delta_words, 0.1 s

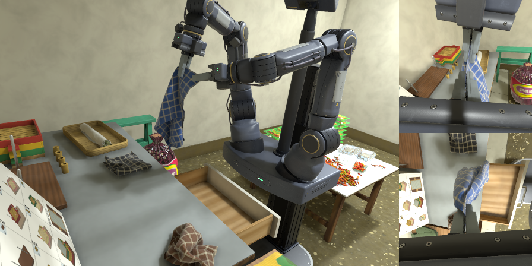R -44 190 953, -20 97 -16, 72 25 65, 2. L 6 192 909, -84 29 47, 54 26 80, 2. Base. Camera 1390, 3 39 92, 100 -7 0

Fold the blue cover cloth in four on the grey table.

R left 1 away 1 tipaway 0 open 3 L left 1 near 7 tipnear 1 cw 7 tipright 1 close 1 B500500500
